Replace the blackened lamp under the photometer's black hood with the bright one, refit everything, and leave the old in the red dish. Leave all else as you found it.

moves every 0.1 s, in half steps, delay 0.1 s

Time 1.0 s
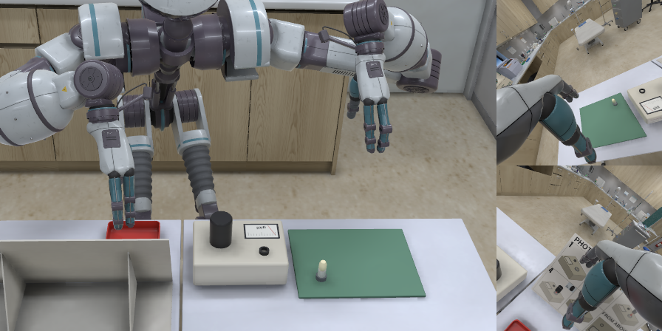C535 R446736552500600501524501403119t521486652i530630654m506630655e334728584 L579719604500600500474500597119t521514652i530370654m506370654e632730702

hold
L487500496500510500500t500497501i500503501m500504500e501490503
L468502487500526500500t500493501i500507501m500507500e503486499
L453504482500542500500t500490501i500510501m500510500e499506477
L444504477500552500500t500489500i500511500m500511500e495528452
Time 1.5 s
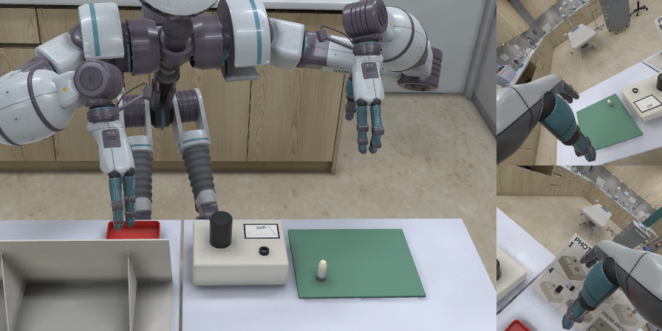C535 R446736552500600501524501403119t521486652i530630654m506630655e334728584 L575720602500600501486500599113t522509653i530376655m506375654e632729702

L443504475499558502500t500490500i500510500m500511500e491540440
L446502478499558502500t500490500i500510500m500511500
L449504481499558502500t500489500i500510500m500511500
L451504482499558502500t500488500i500511500m500511500
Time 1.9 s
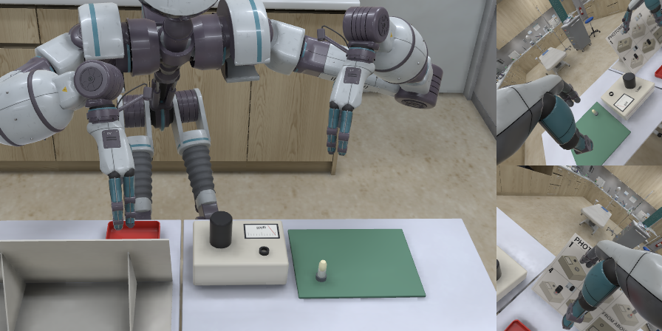C535 R446736552500600501524501403119t521486652i530630654m506630655e334728584 L563720598500600500527500596086t522496653i530389655m506389654e630735690

L452504480502560501500t500496500i500501500m500501500
L454502480502560501500t500487500i500507500m500504500
L456502481500558500500t499500500i500501500
L458502482499558502500t500498500i500504500m500505500
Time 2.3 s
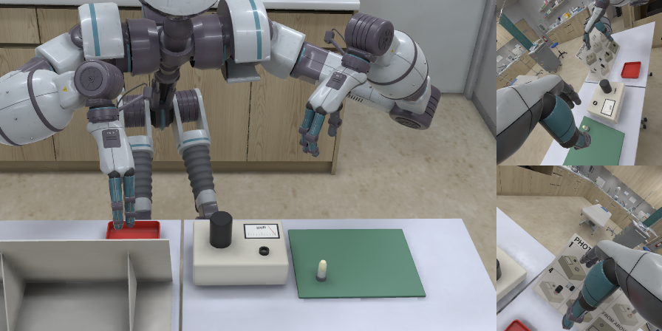C535 R446736552500600501524501403119t521486652i530630654m506630655e334728584 L553721594500600500565500576068t522484653i530397655m506395654e626742675

L459502484502558501500t500493499i500505499m500504499e481506437
L461504485502558501500t501500500i500501500m500501500e482492441
L461502483500556500500t500501500e480492441
L460502482499558502500e481484443
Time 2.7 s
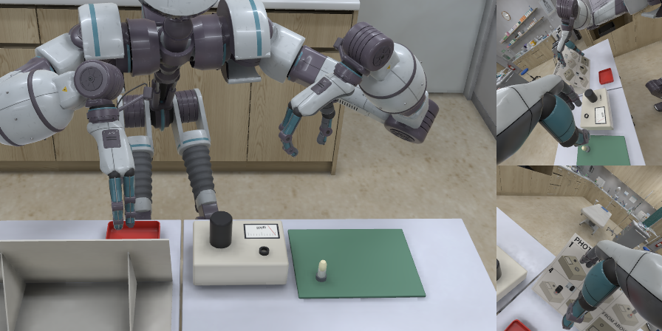C535 R446736552500600501524501403119t521486652i530630654m506630655e334728584 L544721590500600500591500542061t522482653i530401655m506399654e621744661

L459502484500558500500i500499500e487468449
L461502485502558501500t500501500e486464449
L461502485502556501500e482464446
L461502483500556500500e482460447
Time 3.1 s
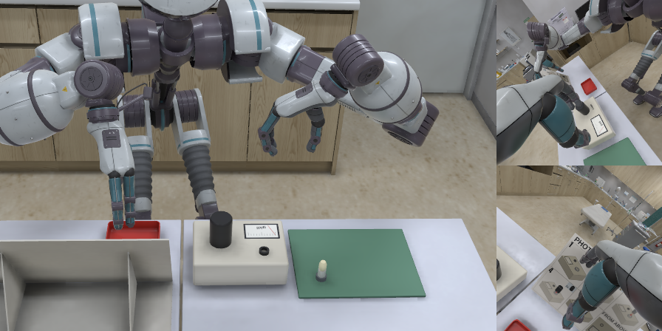C535 R446736552500600501524501403119t521486652i530630654m506630655e334728584 L535722587500600500600500496065t521485653i530399655m506399654e617737647

L463504484500558500500e477462444
L463502485500558500500e478452446
L461504485500558500500e477440448
L461504483500556500500e475438449
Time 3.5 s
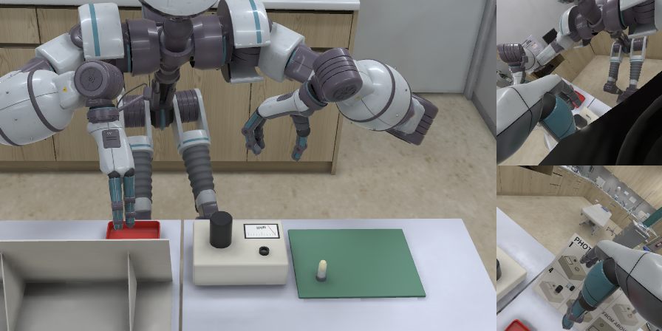C535 R446736552500600501524501403119t521486652i530630654m506630655e334728584 L528723584500600500592500460066t521485653i530399655m506399654e613730638

L461506485500556500500e469442447
L461508485500558500500e470438452
L461508483500558500500e464428450
L459510484500558500500e463424454
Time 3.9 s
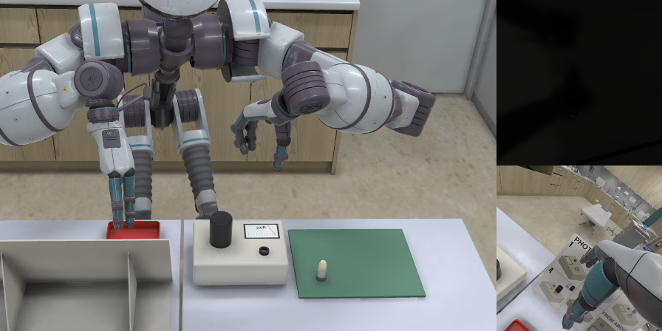C535 R446736552500600501524501403119t521486652i530630654m506630655e334728584 L519724580500600500563500422066t521485653i530399655m506399654e605714625

L459514484500558500500e460420457
L461514485498556499500e456418460
L461516485498556499500e450420460
Re497500501 L461520485498558499500e447420463
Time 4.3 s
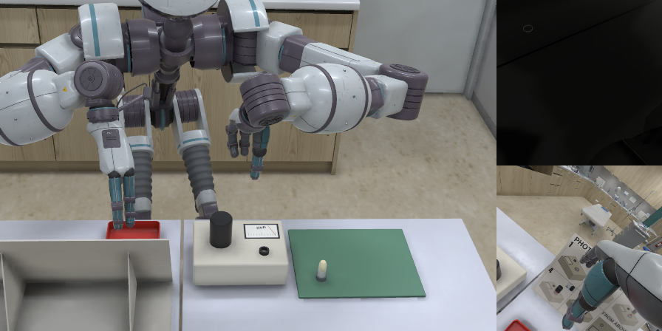C535 R446736552500600501524501403119t521486652i530630654m506630655e334728584 L511727577500600500530500405066t521485653i530399655m506399654e599701618

L461526485498558499500e442418466
L463530485498558499500e442424470
L465534486498558499500e439424473
L468540487498558499500e438426477
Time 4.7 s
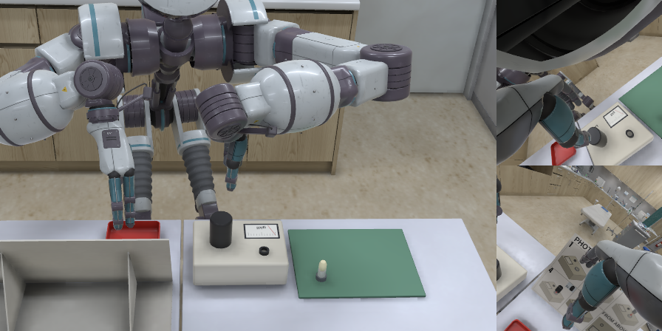C535 R446736552500600501524501403119t521486652i530630654m506630655e334728584 L503733574500600500488500401066t521485653i530399655m506399654e587685611

L472548490498558499500e440426484
L477556492498558499500e449454483
L485554493498552499500e463492479
L493550496500542500500e479516480
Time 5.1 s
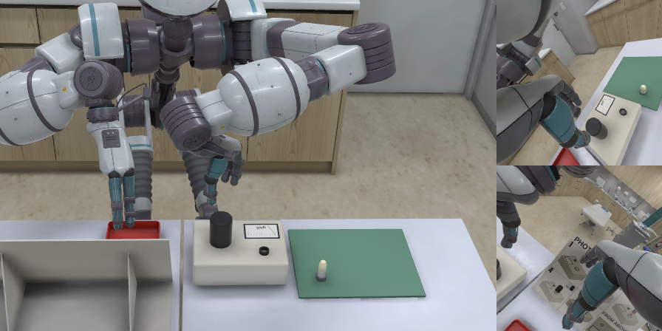C535 R446736552500600501524501403119t521486652i530630654m506630655e334728584 L498744572500600500448500414066t521485653i530399655m506399654e575672607

L498534499500528500500e493516489
L500516500e499504497
hold
hold
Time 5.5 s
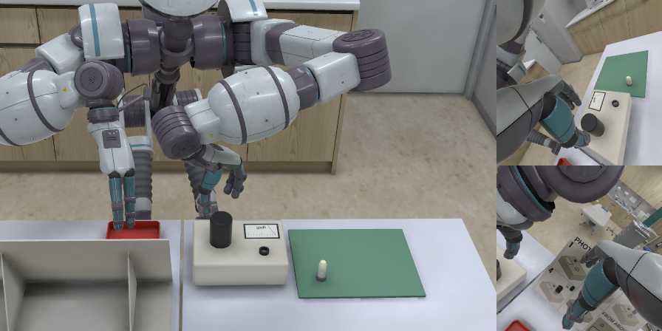C535 R446736552500600501525501403119t521486652i530630654m506630655e334728584 L498750572500600501435500424066t521485653i530399655m506399654e572675604

L500502500
L502516501
L504532501e502500501
L508546503e497486503
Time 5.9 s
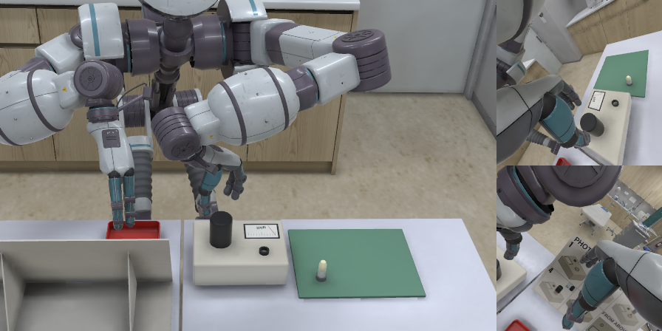C535 R446736552500600501524501403119t521486652i530630654m506630655e334728584 L498752572500600500435500424066t521485653i530399655m506399654e572675604

L508548501e497492501
L506548502e499510496
L504542499
L503532499
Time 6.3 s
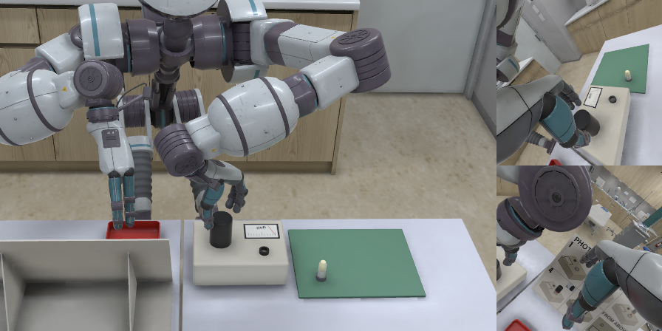C535 R446736552500600501524501403119t521486652i530630654m506630655e334728584 L499763572500600501435501424066t521485653i530399655m506399654e571676603

L500526500
hold
L500504500498500499500
L500500500
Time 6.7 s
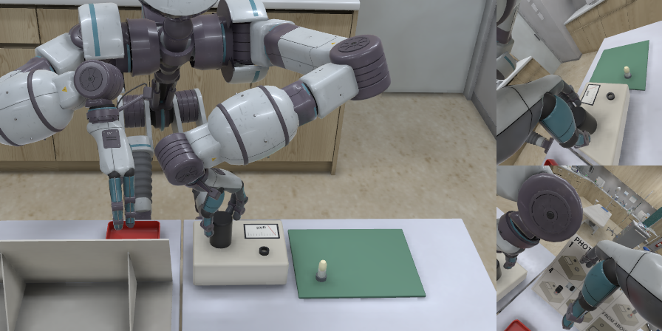C535 R446736552500600501524501403119t521486652i530630654m506630655e334728584 L499766572500600500435500424066t521485653i530399655m506399654e571679602

hold
Lt500498500i500502500m500502500
Lt500495500i500505500m500505500
hold
Lt500495500i500505500m500505500
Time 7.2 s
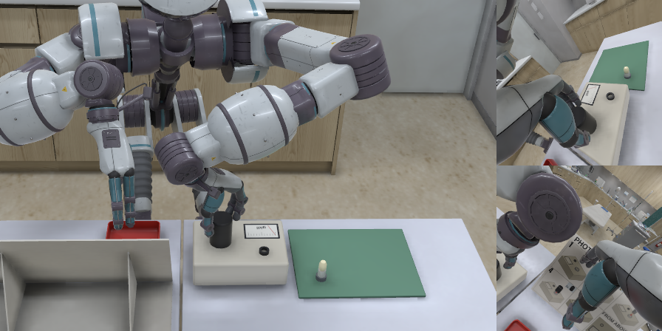C535 R446736552500600501524501403119t521486652i530630654m506630655e334728584 L499766572500600500435500424060t522482653i530402655m506402654e571678602

Lt500496500i500505500m500505500
Li500506500m500505500
Lt500497500i500506500m500505500
Lt500496500i500501500m500501500
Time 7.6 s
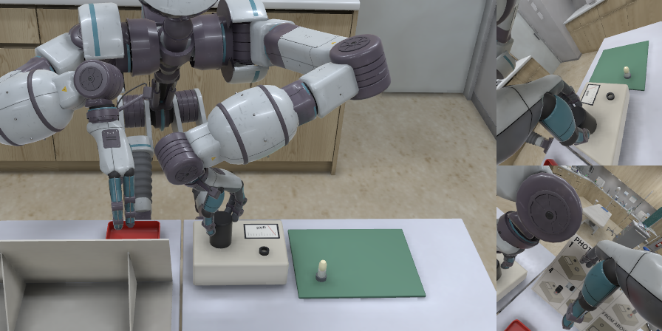C535 R446736552500600501524501403119t521486652i530630654m506630655e334728584 L499766572500600500435500424050t522478653i530408655m506407655e571678602

Lt500496500m500499500
Lt499500500i500502500m500501500
Lt500495499i500507499m500504499
Lt501488498i500512498m500507499
L500500500499492502500t501483497i500514497m500508498
L500500500499454502500e515506507
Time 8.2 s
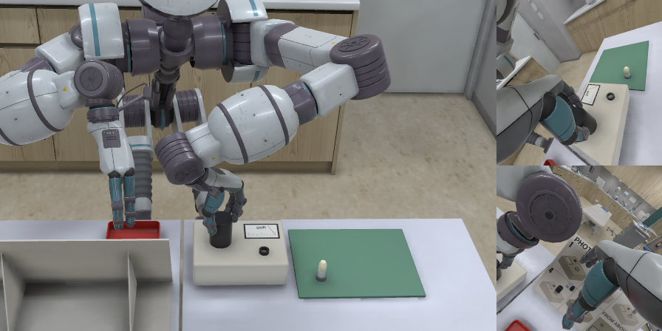C535 R446736552500600501524501403119t521486652i530630654m506630655e334728584 L499766573500600500437500423045t521475653i530410655m506409655e572679603

L499500502500412500500t501483497i499514497m500507498e534510518
L497498501502390501500t504483497e549508529
L497498501501384503500t506483497i498512498m500508498e561508539
L496498501501384503500e573508552
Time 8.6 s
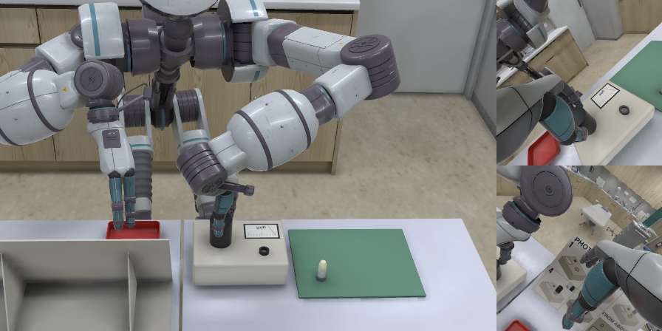C535 R446736552500600501525501403119t521486652i530630654m506630655e334728585 L499766573501600499501499400044t521474653i530410655m505409654e580680608

L497498501501384504500e581504565
L498498499499384504500e589516574
L498498499499386504500
L498498499499386504500t499483497i499514497m501506499
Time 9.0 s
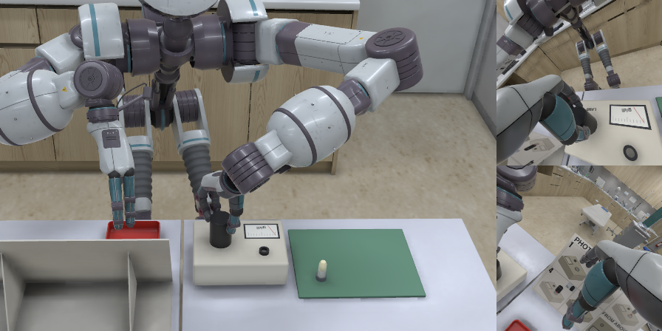C535 R446736552500600501525501403119t521486652i530630654m506630655e334728584 L499766574502600500567499426044t524475653i530410655m505410654e593681617

L497498497499386504500e569480591
L497498497499392504500e548456584
L499498497499400504500e526430574
L499498497497418503500
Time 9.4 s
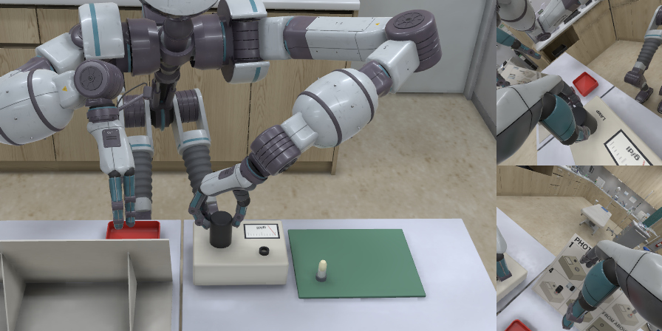C535 R446736552500600501524501403119t521486652i530630654m506630655e334728584 L499766574501600501600499496044t523475653i530410655m506410655e606677634

L499498496497444503500
L499500496497460503500e480432523
L499500496497464501500e468428515
L499500496498464499500e463428511
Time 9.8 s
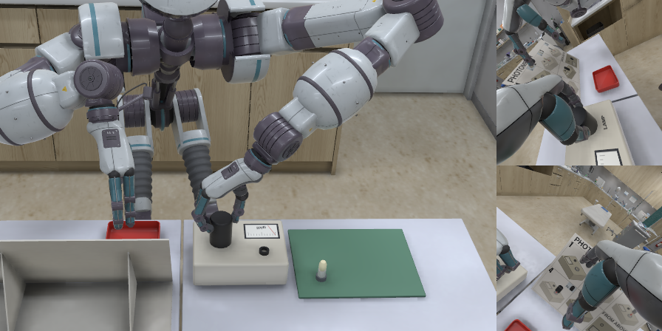C535 R446736552500600501524501403119t521486652i530630654m506630655e334728584 L498766574500600501593500536044t523475653i530411655m506411655e604662642

L499500496498466499500t498482496e462438506
L501500496498466499500e472452508
L501500496500468500500e487476506
L501500496500468500500e500494506
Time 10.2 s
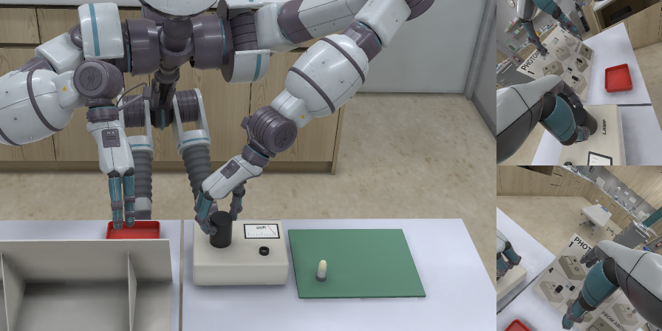C535 R446736552500600501524501403119t521486652i530630654m506630655e334728584 L498766574500600500581499558044t522476653i530411655m506411655e597649644

L501500496498468499500e511510504
L501500496498468499500e525532502
L501500496498468499500e534548501
L503500497498468499500e534556499
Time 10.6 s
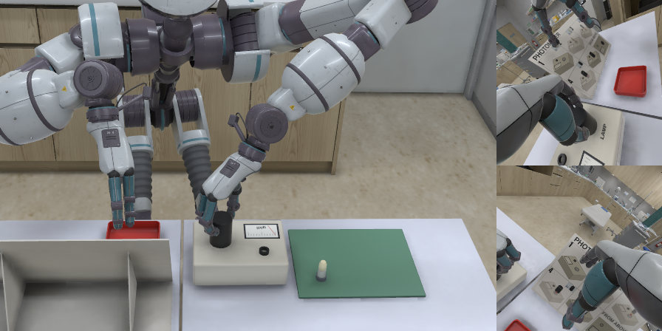C535 R446736552500600501524501403119t521486652i530630654m506630655e334728584 L498766574500600501564500577044t521476653i530411655m506411655e601654644

L503502497500462500500e534564492
L503502497500444500500e536586480
L503502497498424499500e518586460
L505502497499410497500
